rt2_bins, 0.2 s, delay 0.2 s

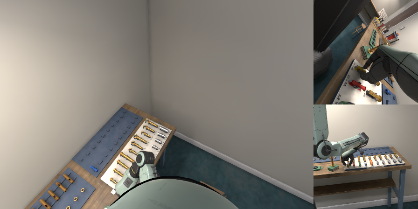R 230 232 38, 4 30 -95, -95 31 5, 5, tips 19 39 149, 21 74 150, 8 52 88, -14 48 79. Base. Camera 105 21 951, 63 18 -76, 27 -96 0

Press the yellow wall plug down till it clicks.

0 133 122 138 145 117 132 244 128 128 128 128 128 128 128 128 128 128 128 128 128 128 128
